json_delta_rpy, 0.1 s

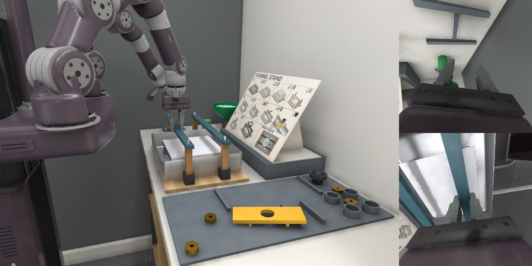R 356 96 147, 0 4 -100, -100 -1 0, 23. L 425 490 145, 45 36 -82, -16 93 33, 50. Base. Camera 192 -804 406, 26 92 -30, 96 -27 -1

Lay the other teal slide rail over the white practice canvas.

{"right": {"position": {"x": -0.5, "y": 0.4, "z": -0.1}, "rotation": {"roll": -0.2, "pitch": 0.1, "yaw": 0.0}, "grip": 0.49}}
